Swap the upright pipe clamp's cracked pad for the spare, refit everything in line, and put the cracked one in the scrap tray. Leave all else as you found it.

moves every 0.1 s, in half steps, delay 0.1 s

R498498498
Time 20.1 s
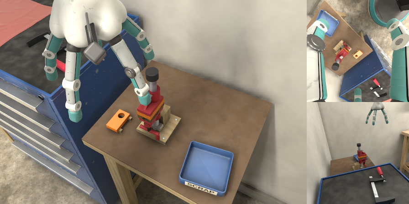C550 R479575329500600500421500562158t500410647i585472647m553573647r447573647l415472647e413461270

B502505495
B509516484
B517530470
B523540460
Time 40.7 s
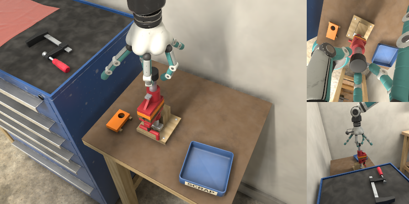C550 R496615372500600500540500409049t500468647i611464630m519526646r481527646l388463629e425514309

R499500497500604500500
R499498497500596500500
R499498497500584500500
R499498497501556498500
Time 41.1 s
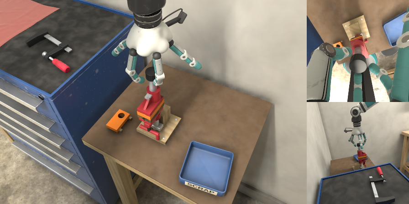C550 R496615372500600500465500406049t500468647i611464630m519526646r481527646l388463629e425514309

R499498497501524498500
hold
hold
R499500497500498500500t500503500i501500499m499499500r501499500
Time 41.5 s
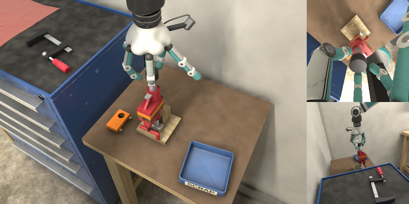C550 R496615372500600500442500418049t500468647i611464630m519526646r481527646l388463629e425514309

R500500496500496500500t500506500m497497500r503496500
R500500496500494500500
R501498498500494500500t500506500i502499498m497496500r503496500
R499498497500492500500t500506500m497496500r503496500
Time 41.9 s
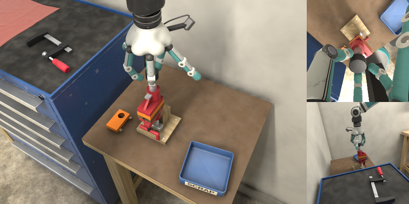C550 R496615372500600500445500417041t500473647i610464631m517524646r483524646l388463629e425514309

R499498497500484500500t500506500m497496500r503496500
R499498497500466500500t500503500m497496500r503496500
R499498497500444500500t500500499m497496500r503496500
R497498496500422500500m497496500r500499500
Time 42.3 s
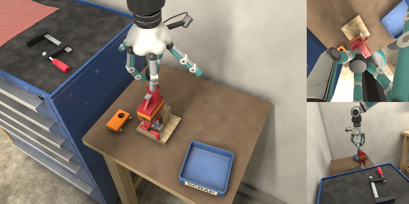C550 R496615372500600500457500409031t500477648i612463630m514519647r486520647l388463629e425514309

R499498497500406500500t500505498m499498499r502498499
R499498497500398500500t500518492i499501501m494490494r507490494l503501503
R501498498500396500500t500527484i496502504m490481487r513483488l505502505
R499498497500396500500t500530480i493502506m487477483r514480485l506502505
